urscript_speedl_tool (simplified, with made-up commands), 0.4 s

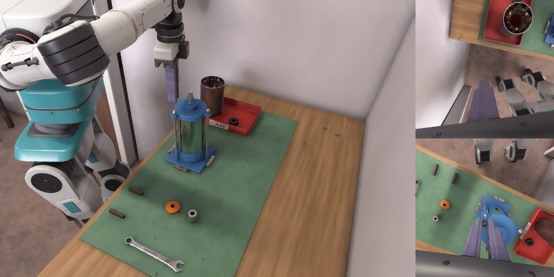R -86 465 721, 0 100 0, 17 0 98, 12. L -104 435 1139, 0 100 0, -9 0 -100, 0. Base. Camera 737, 2 65 76, 100 -2 0

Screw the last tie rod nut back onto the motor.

right: speedl(in_tool([0.006, 0.005, 0.003, 0.00, 0.00, -0.05]), a=5)
right: rq_move(255)
left: speedl(in_tool([0.000, 0.000, 0.000, 0.00, 0.00, 0.00]), a=5)
left: rq_move(255)
set_base([0.000, 0.000, 0.000])
